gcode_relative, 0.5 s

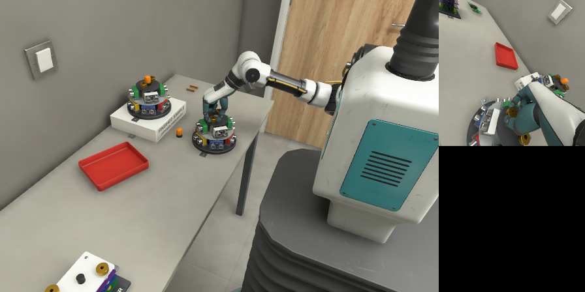R 430 -343 119, 0 0 -100, 86 52 0, 7, tips 14 32 124, 16 63 125, 6 44 70, -10 40 62, -21 40 56. Base. Camera 107 517 737, 25 -74 -63, -92 -38 7

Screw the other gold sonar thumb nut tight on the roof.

G91 G1 X5.8 Y-0.7 Z-0.6 A0.2 B-0.2 C-51.8 S0.0
M100 (thumb) 0.8 7.2 -2.9
M100 (index) 1.0 -7.4 -2.1
M100 (middle) 0.1 0.2 -4.5
M100 (ring) -0.9 0.9 -3.0
M100 (little) -0.8 0.4 -3.1
